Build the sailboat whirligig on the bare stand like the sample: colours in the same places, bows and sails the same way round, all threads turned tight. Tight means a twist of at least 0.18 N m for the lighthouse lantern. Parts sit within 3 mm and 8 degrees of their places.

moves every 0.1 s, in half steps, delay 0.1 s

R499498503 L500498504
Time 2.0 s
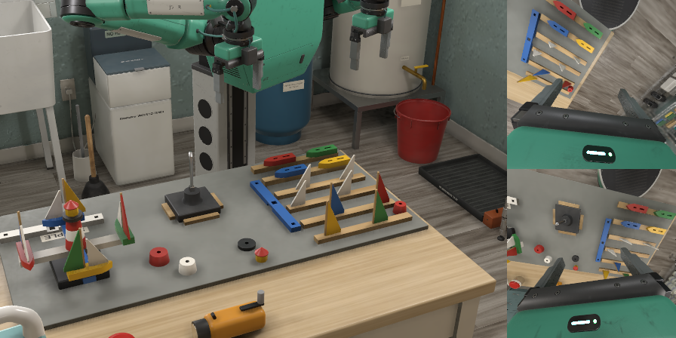C529 R494673654500600500569500572110e404624675 L574668695500600499570501572110e629627770

B496500494
B488500479
B479500464
B476499458
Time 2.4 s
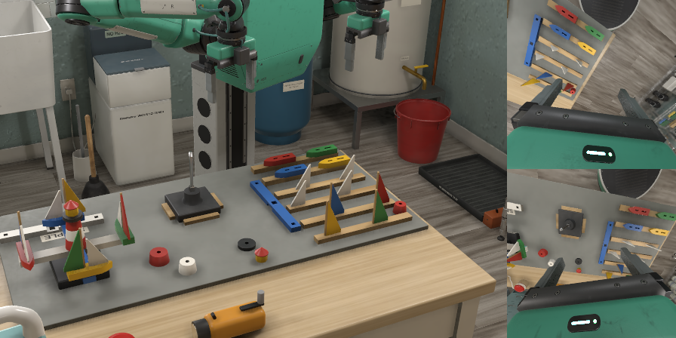C529 R490673655500600501571500570110e399625679 L571668694499600500571501570110e626627769

B480499466
L503500501 B490500482
hold
hold
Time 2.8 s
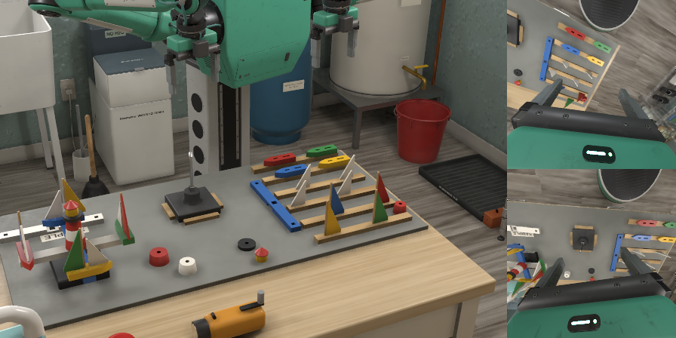C529 R468673664501600500578499563110e383624695 L552667695500600499578500563110e617627762

hold
R492496507
hold
hold
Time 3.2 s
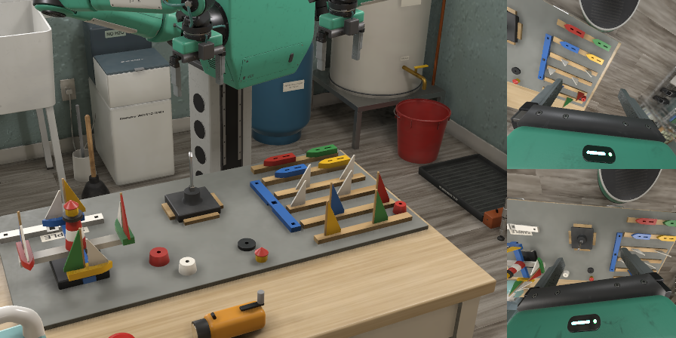C529 R470673663500600500577500563110e383625695 L554668694500600500578500563110e618627762

hold
hold
hold
L512502518
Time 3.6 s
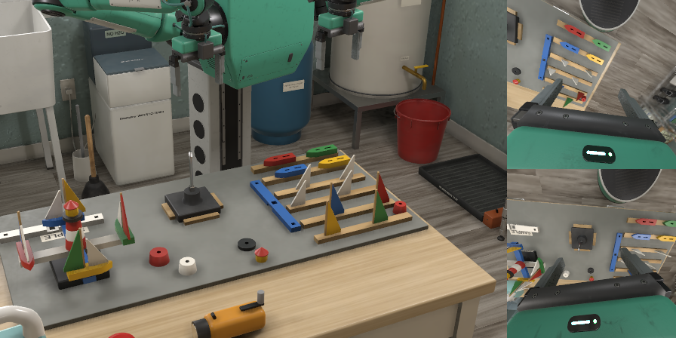C529 R470673663500600500577500563110e383624695 L555668694499600500578501563110e617627762

L530508534
L553514551
L567520564
L572522570
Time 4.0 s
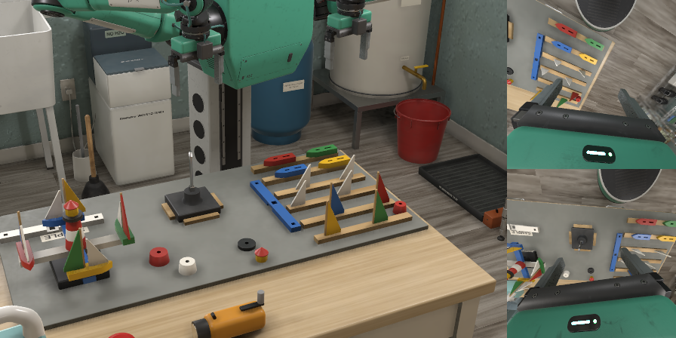C529 R470673663500600500577500563110e383624695 L563670701500600499578501563110e624629768

L573522571e557518576
L573522571
L573522571
L573522571
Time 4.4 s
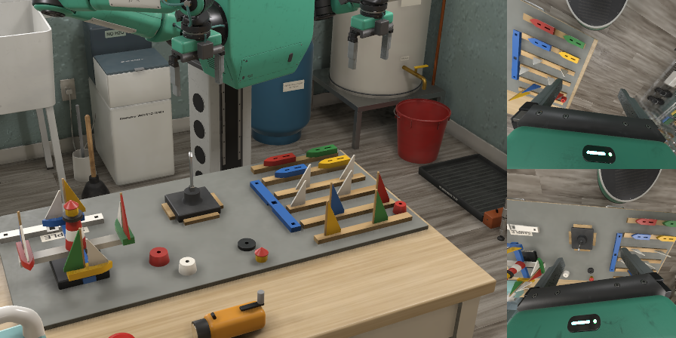C529 R470673663500600500577500563110e383625695 L579676716500600499578501563110e638633785

L573522571
L573522571e536528590
L573522571502500499500e530522596
L573522571
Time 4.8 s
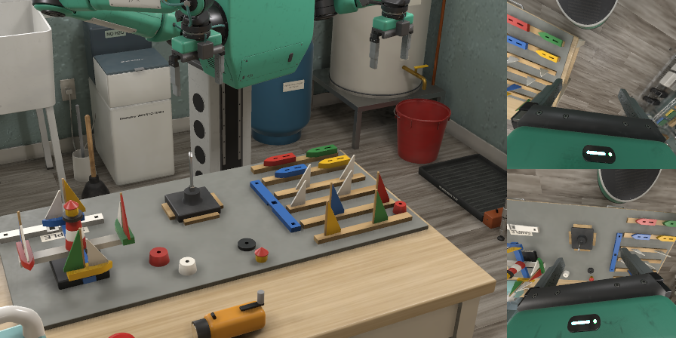C529 R470673663500600500577500563110e383625695 L593680729500600499578501563110e647640805

L573522571
L572522570
L565520565
L550514550
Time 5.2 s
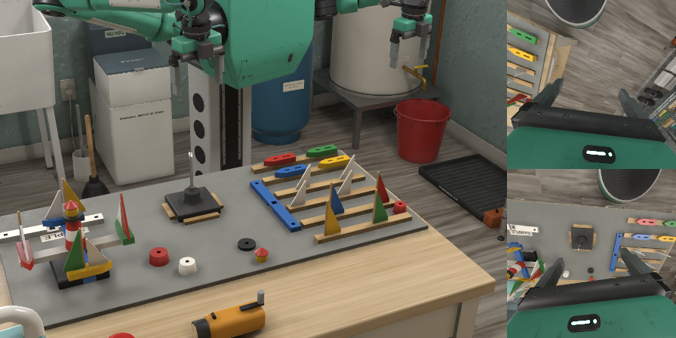C529 R470673663500600500577500563110e383625695 L611686745500600500578500563110e652647826

L534510534e499508544
L517504518
L504500507
hold
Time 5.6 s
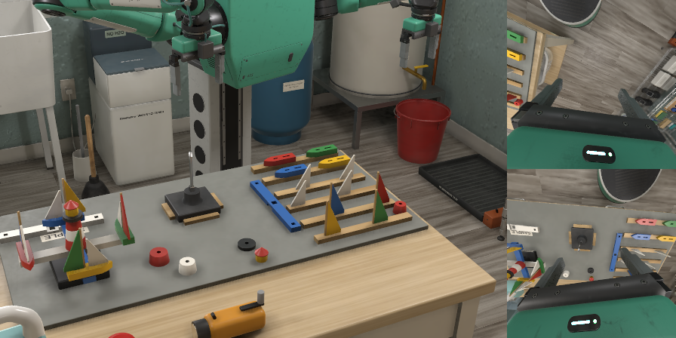C529 R470673663500600500577500563110e383624695 L618688752500600500578500563110e652650837

hold
hold
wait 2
L499496503
hold
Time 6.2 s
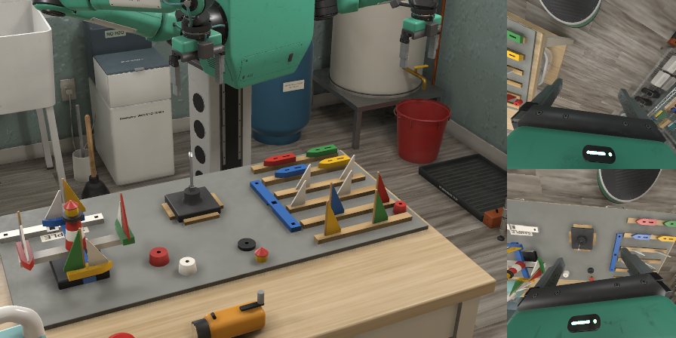C529 R470673663500600500577500563110e383624695 L618688752500600500578500563110e652650837

L499498503
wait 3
R496498497500498500500
R490496490499494498500e499500503
R483492482497488499500e497500506
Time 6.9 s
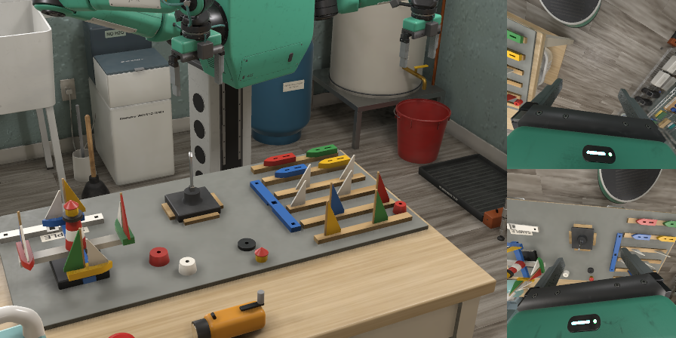C529 R470673662500600500577500564110e383625695 L618688752500600500578500563110e652650837

R477490474497484499500e495500507
R470490466497480499500e493502508
R463490458496476500500e490504510
R454490454496472500500e488508511
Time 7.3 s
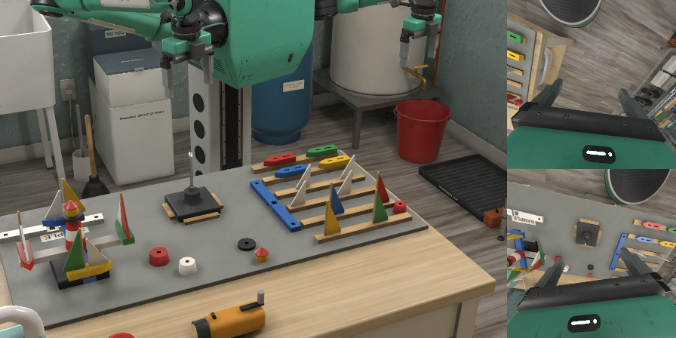C529 R464671656501600499567500574110e381626697 L618688752500600500578500563110e652650837

R445488450496470500500e487508514
R438490450496468500500e485508518
R431492449496464502500e485510515
R424494448497462504500e484514513
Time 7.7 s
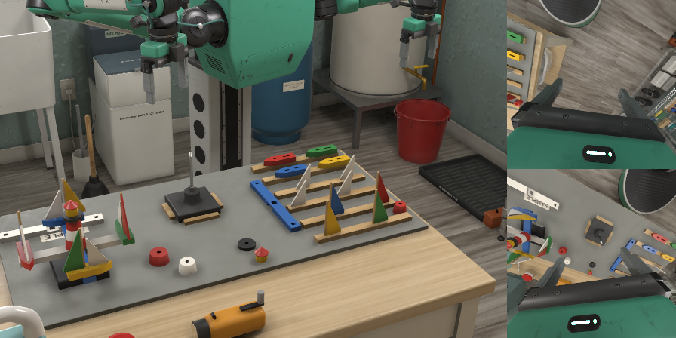C529 R452669644502600496548502588110e377628700 L618688752500600500578500563110e652650837

R418498449496460505500e484516513
R413502454497460504500e484518516
R409504459497460504500e484520516
R407506464500460504500e484522513
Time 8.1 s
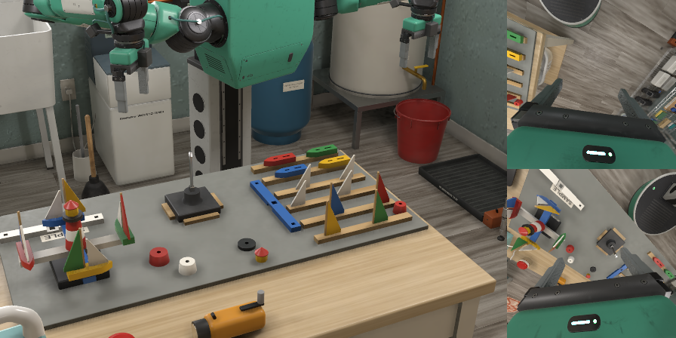C529 R437669634502600496523504597110e374632704 L618688752500600500578500563110e652650837

R410510469500462504500e487522509
R414514476500462504500e487522509
R419516481502464504500e489522508
R424516487502468504500e491520505
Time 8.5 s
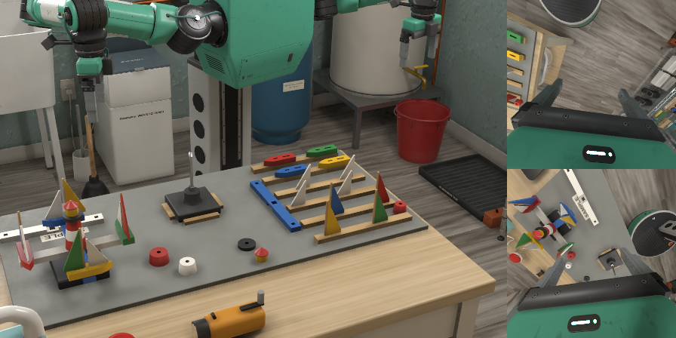C529 R415672626501600496490504599110e370637707 L618688751500600500578500563110e652650837

R432516492504470503500e491522505
R440514494504474503500e493518504
R451514497502478504500e495514503
R461512499501482502500e496510502
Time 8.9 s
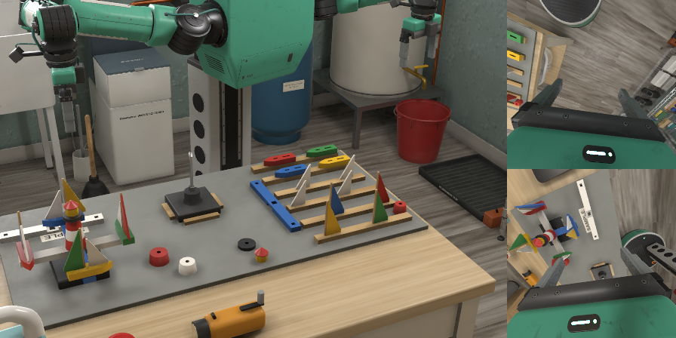C529 R401676623501600499469501595110e368641709 L618688751500600500578500563110e652650837

R473508501503486501500e498506501
R483502502501492502500e499506498
R492500502
hold
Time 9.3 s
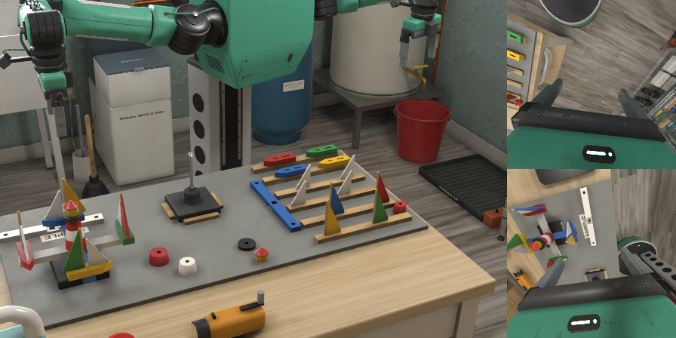C529 R396678623500600500461499592110e367642709 L618688751500600500578500563110e652650837

R500496504500500500500
R502496504
R501498502500500500460
R499512503500500500460
R500532504500500500460
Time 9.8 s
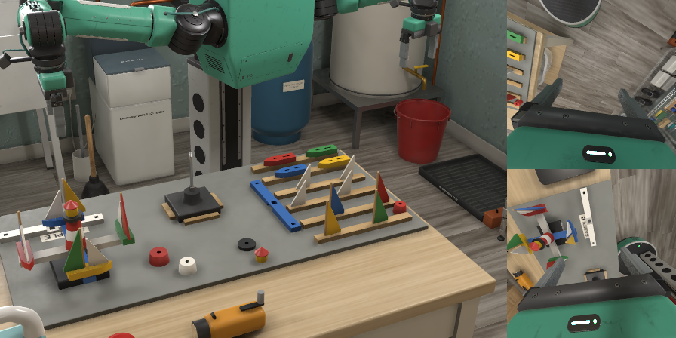C529 R396678623500600501461499592107e367643709 L618688752500600500578500563110e652650837

R500558504500500500460
R500584504500500500475
R500600504
R499604503
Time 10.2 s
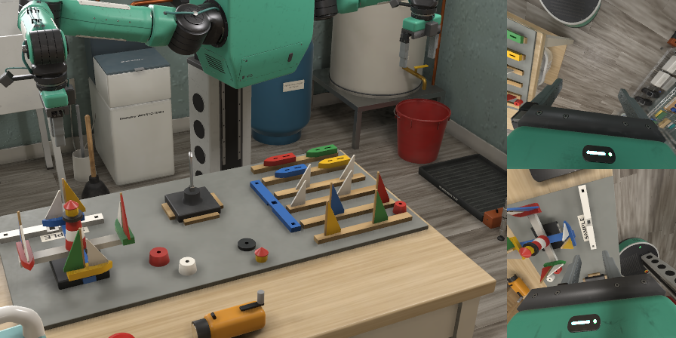C529 R396688623500600501461499592042e366643711 L618688752500600500578500563110e652650837

R499604503
R500604504
R500602504498500501500
R500598504
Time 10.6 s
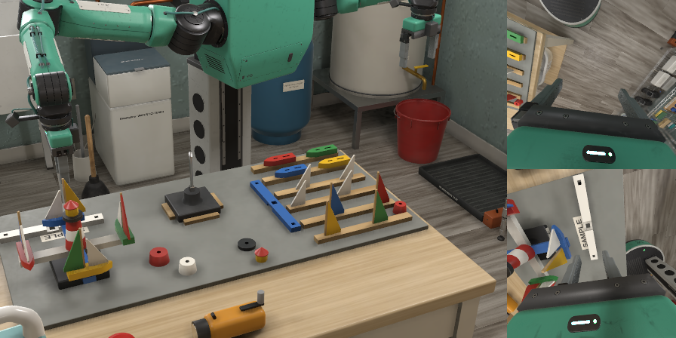C529 R396715623500600501461499592042e367644710 L618688751500600500578500563110e652650837

R500582504
R499558503
R499532503
R499510503
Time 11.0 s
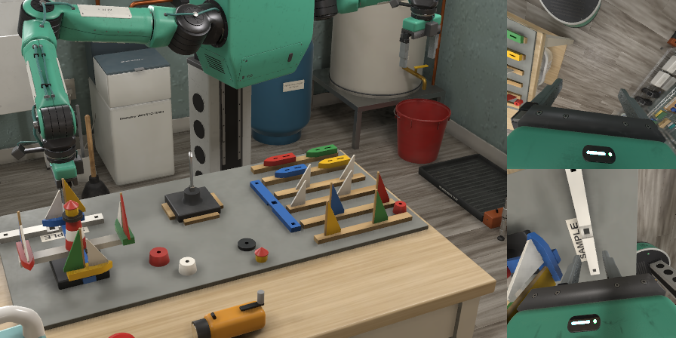C529 R396733623500600501461499592042e368647706 L618688751500600500578500563110e652650837

hold
R501496502
hold
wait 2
R500494504
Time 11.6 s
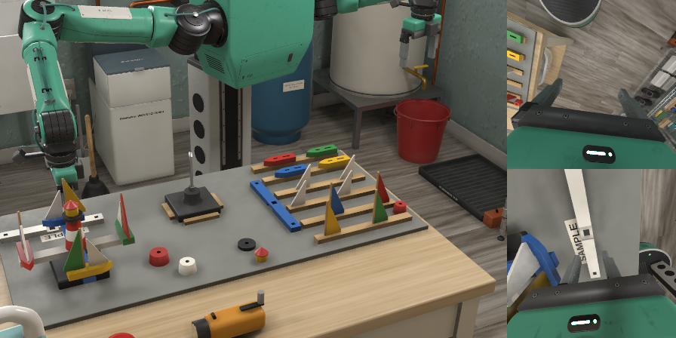C529 R396735623500600501461499592042e368647706 L618688751500600500578500563110e652650837

hold
hold
hold
R505516502499498498500
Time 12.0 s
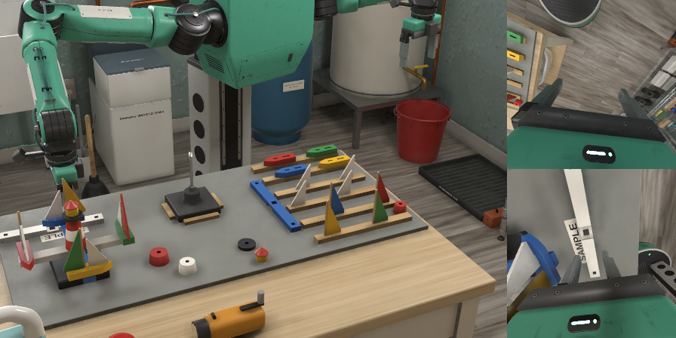C529 R396735624500600501461499592042e368647706 L618688752500600500578500563110e652650837

R507536501
R504544500497500499500
R503538501
R501522502
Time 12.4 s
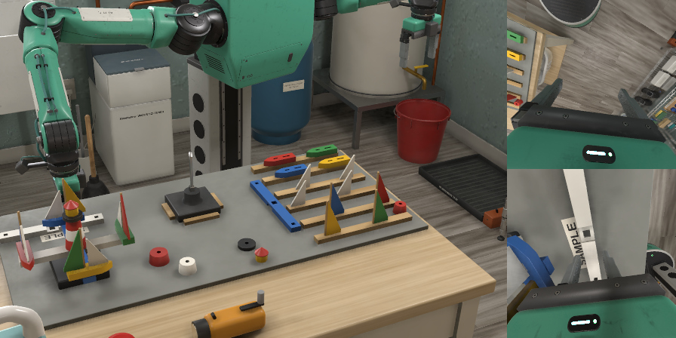C529 R397742623501600500461501592042e369648704 L618688751500600500578500563110e652650837

R499508503
hold
hold
R499496503500500500460
R499498503500500500460
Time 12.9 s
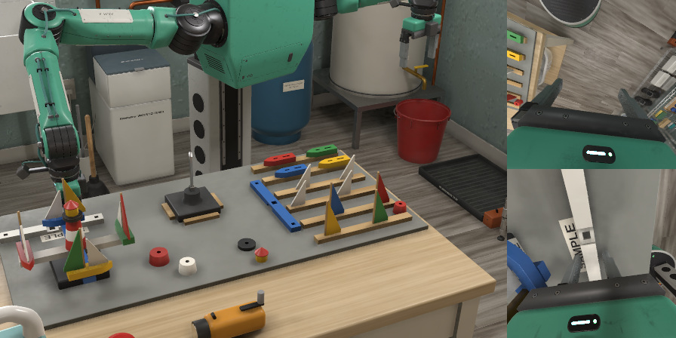C529 R397745623501600499461501592042e369649703 L618688752500600500578500563110e652650837

R501498502500500500462
hold
R502494504
R500474504
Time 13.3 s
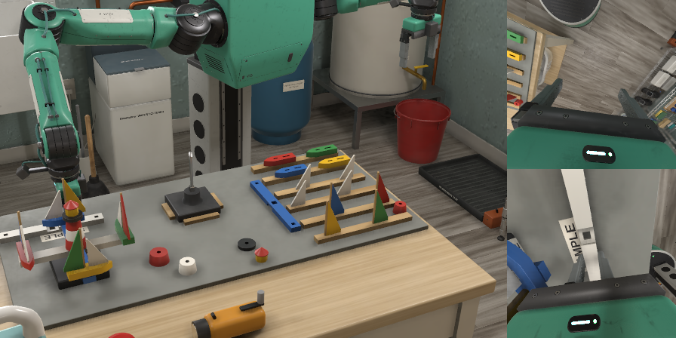C529 R397745623501600500461500592025e369649703 L618688752500600500578500563110e652650837

R499450503
R499420503
R504400503
R509394504e490492524
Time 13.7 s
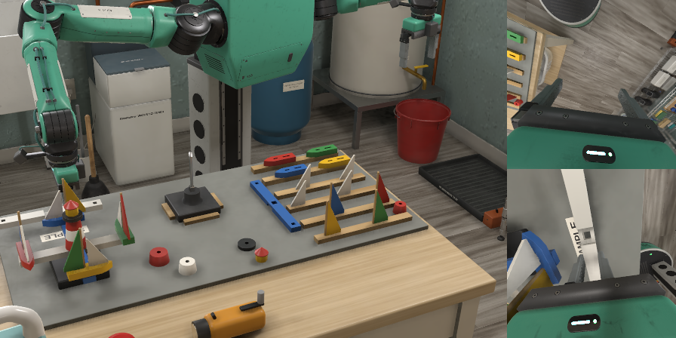C529 R397732623500600500461501592025e368646706 L618688751500600500578500563110e652650837

R518402508
R547426520
R578450530
R596460534500498500500
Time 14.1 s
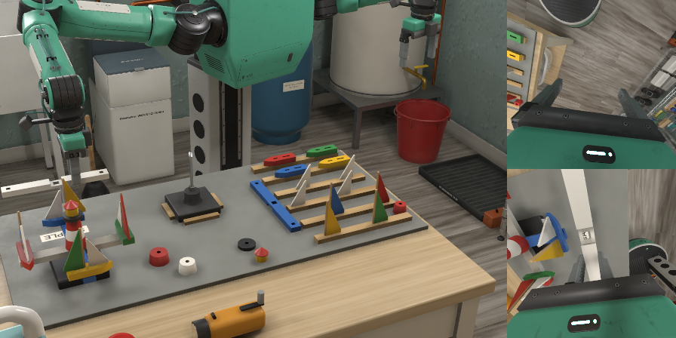C529 R404714626500600499461501592025e366644711 L618688752500600500578500563110e652650837

R600464536
R601466538
R600466536501498497500
R600468536
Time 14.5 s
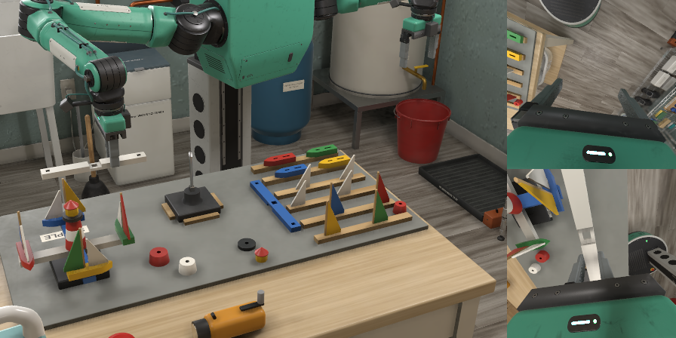C529 R423707632500600499460501592025e367645708 L618688752500600500578500563110e652650837

R601470538
R604478539500498500500
R604486539
R604492539
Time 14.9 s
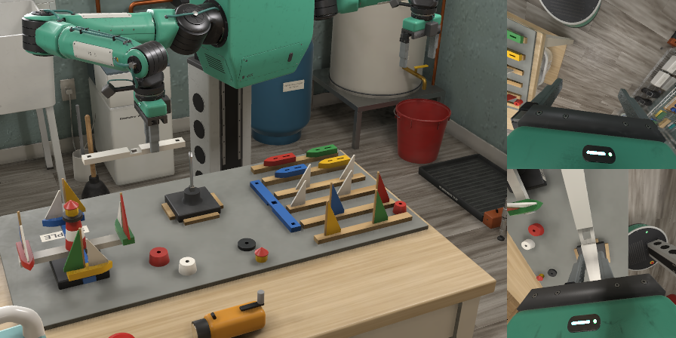C529 R448701641500600499458501591025e371651698 L618688752500600500578500563110e652650837

R603496537502498499500
R600498536
R590500535
R562506525
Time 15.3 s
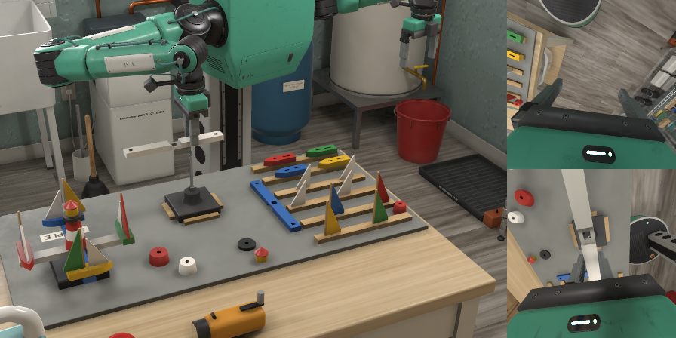C529 R470700649500600500458500591025e382665682 L618688751500600500578500563110e652650837

R534514516
R513510507
R502504504 L497498504
R499500503
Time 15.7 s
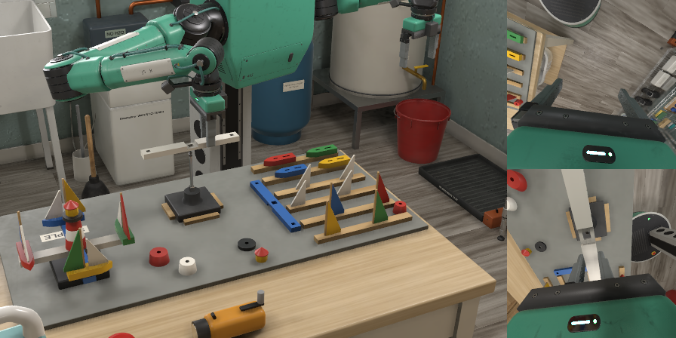C529 R477703651501600500458500591025e389672676 L618688752500600500578500563110e652649837

hold
hold
R499500503
R497504504498500501500
R496506502
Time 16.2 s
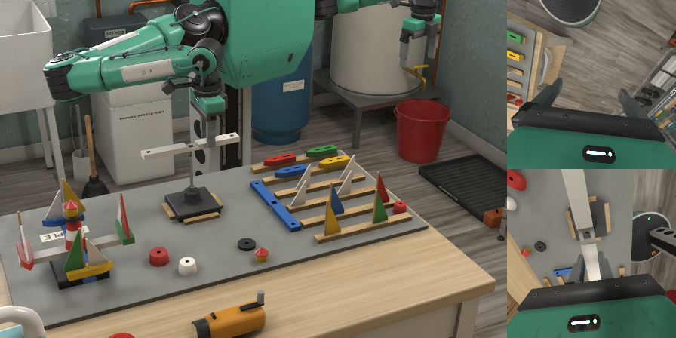C529 R477703651501600500458500591025e389672676 L618688752500600500578500563110e652650837

R498508501
R499516503
R499526503
R499542503
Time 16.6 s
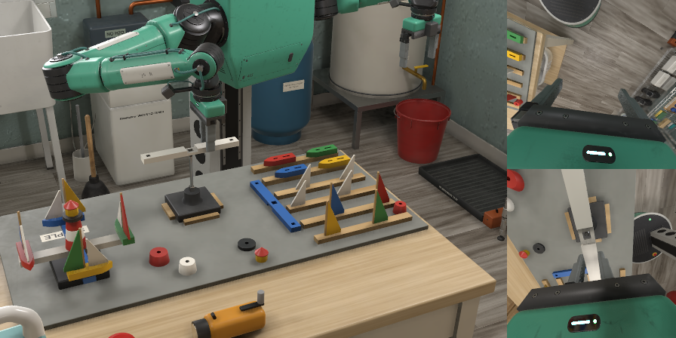C529 R476707651500600499458501591025e389672676 L618688752500600500578500563110e652650837

R499556503
R499566503
R498570501
R498560501
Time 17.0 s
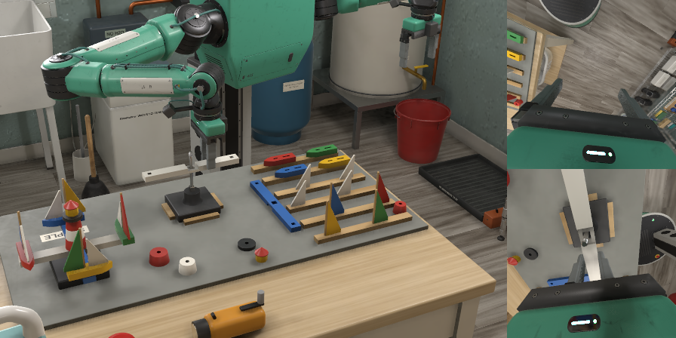C529 R476720651500600500458500591025e387672678 L618688752500600500578500563110e652650837

R499544503498500501500
R499522503
R499504503
hold
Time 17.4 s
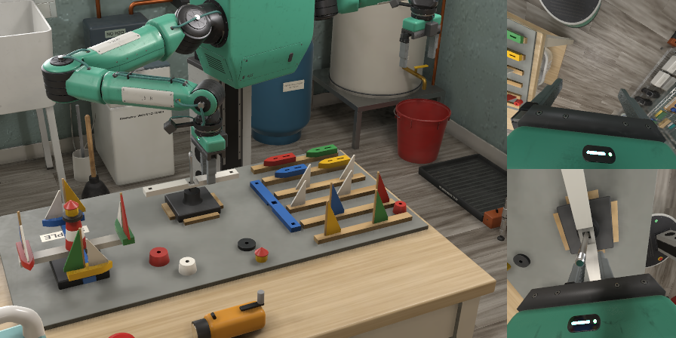C529 R476728651500600499458501591025e387673678 L618688752500600500578500563110e652650837

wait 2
R500500500502500499500
R500504500
R499508503
R499512503
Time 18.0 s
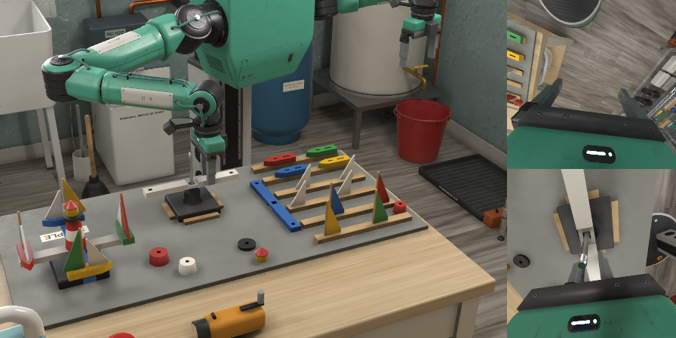C529 R476729651500600500458500591025e387673678 L618688752500600500578500563110e652650837

R499514503
R499510503
R499506503498500501513
hold
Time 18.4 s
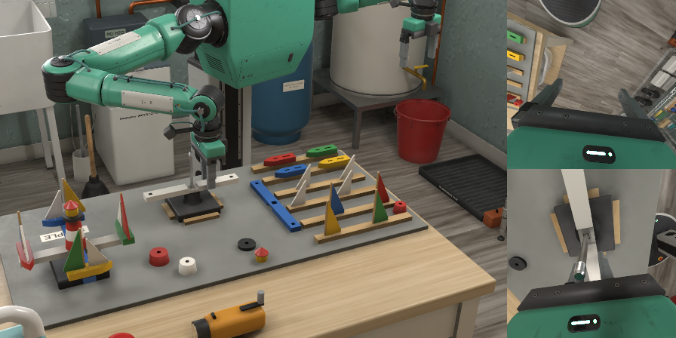C529 R476732651500600500458500591025e387674678 L618688752500600500578500563110e652650837

hold
hold
R500494500
R500478500
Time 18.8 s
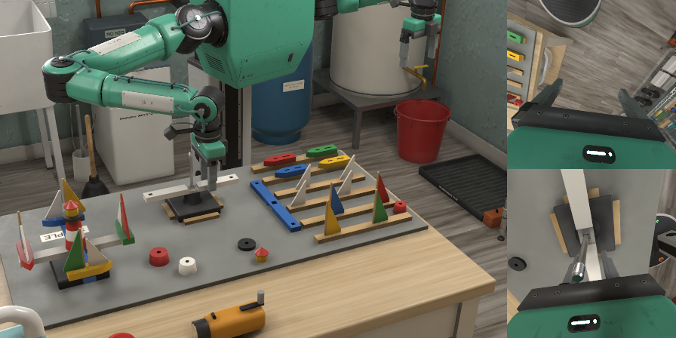C529 R476732651500600499458500591038e387674678 L618688752500600500578500563110e652650837

R501462502500502500500
R509456500500510500500e512500489
R524458494500522500504
R543476488500540500500
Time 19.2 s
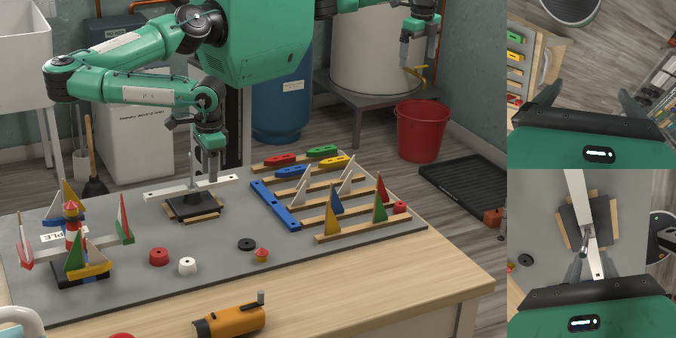C529 R477726651500600499460500592038e388673677 L618688752500600500578500563110e652650837

R557496483500554500500
R565506478499562498500
R570506478499566498500
R570506478500568500500
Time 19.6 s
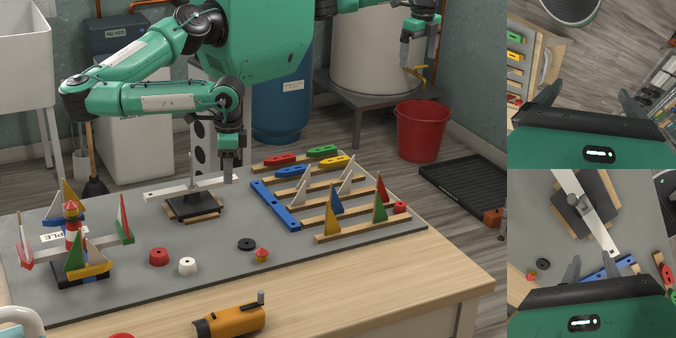C529 R491724646500600500503500600042e399682670 L618688752500600500578500563110e652650837

R572510477500568500500
R572514477500568500500
R570514478500568500500e575528475
R570516478497566499500
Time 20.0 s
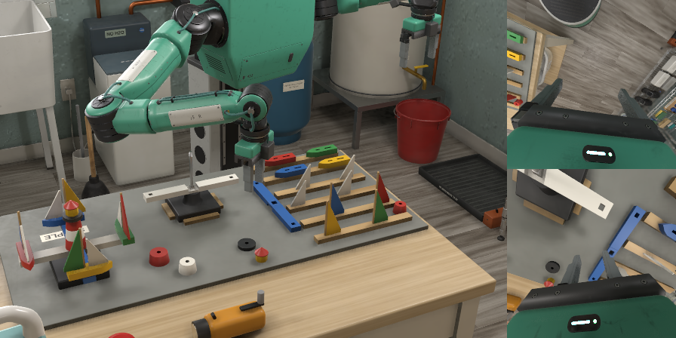C529 R504726641500600500547500589042e416692662 L618688752500600500578500563110e652650837

R569514476497566499500
R562514480500560500500e567518486
R550514484499550498500e551498486
R531522490497532499500e527496492
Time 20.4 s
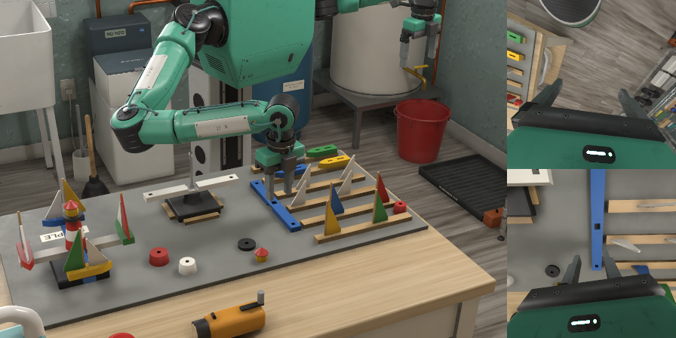C529 R521730635500600501585500553042e431696658 L618688752500600500578500563110e652649837

R513526495497516499500
R504518500499506498500
hold
hold
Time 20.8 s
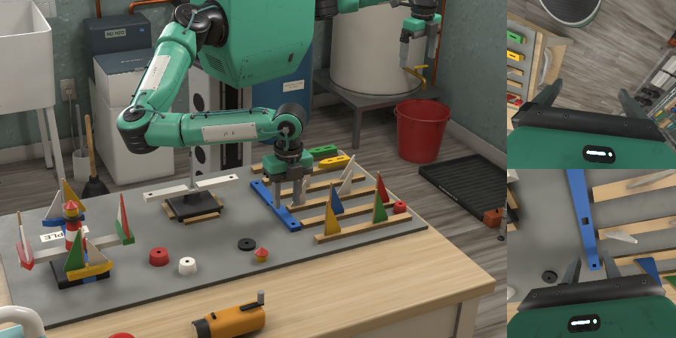C529 R524734634500600499591500542042e435696657 L618688752500600500578500563110e652650838

hold
Re503490496
R498498501e497466490
Re495450487
Re495446487
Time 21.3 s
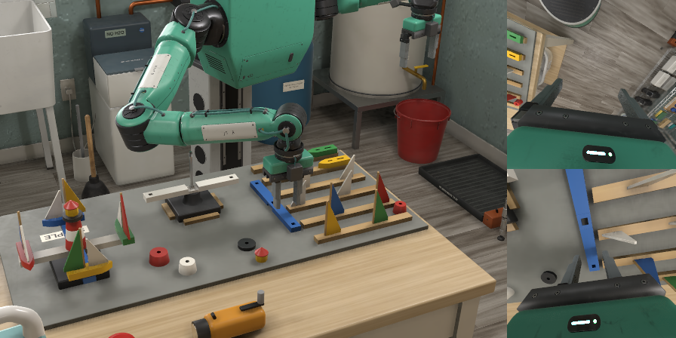C529 R524735634500600500591500543042e434693657 L618688752500600500578500563110e652649838

Re496448489
Re497448490
R500496500e504450491
Re507450492
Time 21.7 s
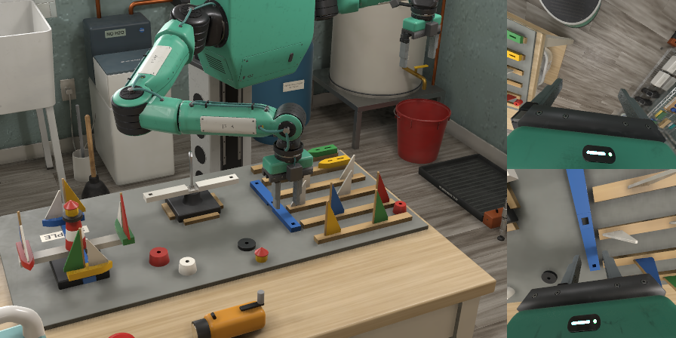C529 R524735634500600499591500542042e432681654 L618688752500600500578500563110e652650838

Re505448493
Re506448494
Re507458496
hold
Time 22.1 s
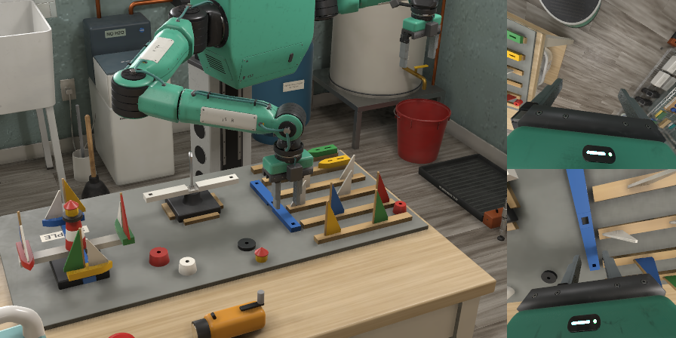C529 R524735634500600500590500543042e433670653 L618688752500600500578500563110e652650838

hold
hold
R498518501
R498538501
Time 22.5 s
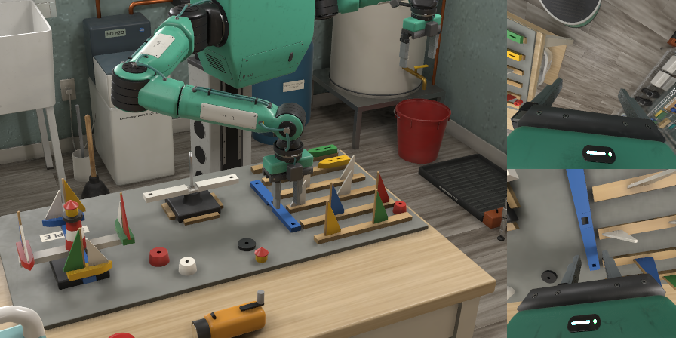C529 R524734634500600500590500543042e433667653 L618688752500600500578500563110e652649838

R496544502
R498538501e512512498
R498522501500500500500
R499508503
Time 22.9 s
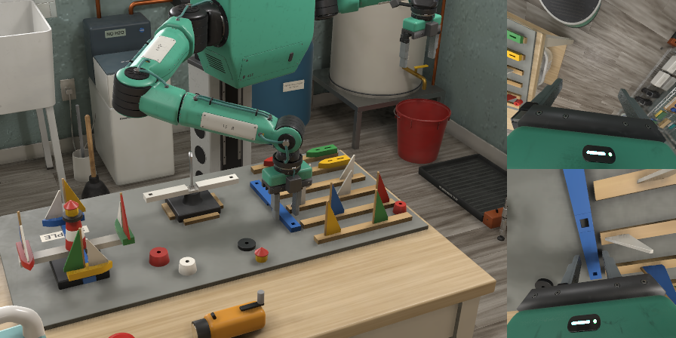C529 R524742634500600500590500543042e434670653 L618688752500600500578500563110e652649838

R499500503
hold
R498498501500500500460
R498498501500500500460
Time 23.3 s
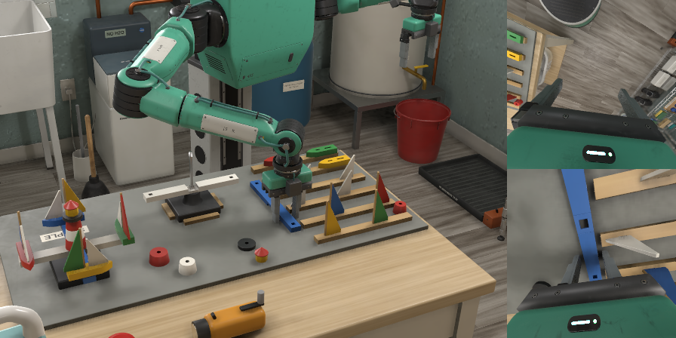C529 R524744634500600500590500543042e434671653 L618688752500600500578500563110e652649838

R499498503500500500460
R499498503500500500475
R499494503
R498478501
